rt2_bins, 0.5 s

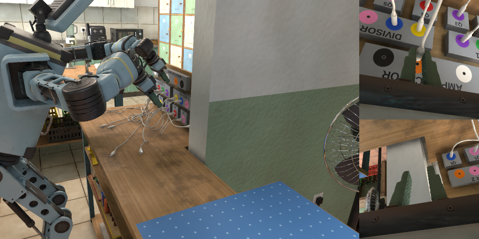R 478 -334 234, 57 0 -82, 1 100 1, 28. L 665 -16 246, 58 0 -81, -1 100 -1, 11. Base. Camera 51 -1337 568, 44 83 -35, 89 -46 3

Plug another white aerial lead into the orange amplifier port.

0 128 128 128 128 128 128 191 145 133 128 128 130 125 255 128 128 128
